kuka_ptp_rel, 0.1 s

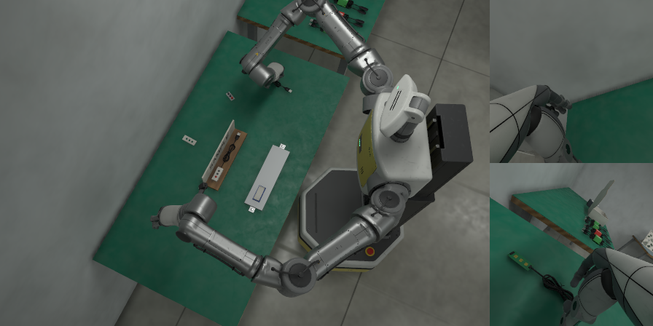R joints 83 75 -105 105 -96 96 -14, 458 -429 54, -2 -2 -100, -50 -87 3, 14, tips 16 30 123, 18 72 124, 7 47 80, -11 44 71. L joints 88 62 -69 70 -100 68 -151, 774 275 298, 0 0 -100, -100 0 0, 104, tips 9 10 133, 25 -112 135, 6 -113 135, -11 -113 131. Torso joints 675. Camera 505 637 1780, 3 -36 -93, -100 -4 -1

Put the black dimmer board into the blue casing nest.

R: PTP_REL {A1 -0.65, A2 0.39, A3 -0.23, A4 -0.77, A5 -0.33, A6 -0.72, A7 -0.24}
R: GRIP(13.3)
L: PTP_REL {A1 -0.01, A2 0.00, A3 -0.01, A4 0.08, A5 -0.04, A6 -0.01, A7 0.08}
